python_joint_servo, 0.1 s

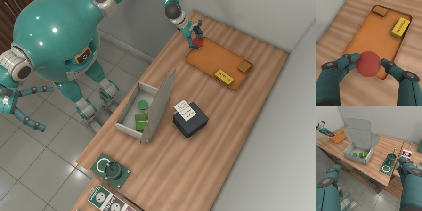R joints 22 80 66 134 -65 83 -77, 362 -278 1125, 62 57 -53, 68 -74 0, 126, tips 0 -75 146, 12 74 147, -12 74 147. L joints 104 112 -81 127 -115 71 -14, 487 468 905, 46 35 -82, 49 -87 -10, 50, tips 0 34 145, 12 -29 146, -12 -37 147. Torso joints 374. Base. Camera 908 -279 1904, -30 31 -90, 74 67 -1
right.servo_j([0.388, 1.390, 1.150, 2.338, -1.128, 1.448, -1.350])
right.gripper.move(0.126)
right.move_thumb(0.000, -0.075, 0.146)
right.move_index(0.012, 0.074, 0.147)
right.move_middle(-0.012, 0.074, 0.147)
left.servo_j([1.815, 1.961, -1.420, 2.223, -2.015, 1.241, -0.236])
left.gripper.move(0.050)
left.move_thumb(0.000, 0.034, 0.145)
left.move_index(0.012, -0.029, 0.146)
left.move_middle(-0.012, -0.037, 0.147)
torso.move(0.374)
base.move(0.000, 0.000, 0.000)

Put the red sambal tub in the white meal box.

left.servo_j([1.844, 1.857, -1.353, 2.287, -1.974, 1.383, -0.130])
left.gripper.move(0.036)
left.move_thumb(0.000, 0.028, 0.144)
left.move_middle(-0.012, -0.028, 0.146)
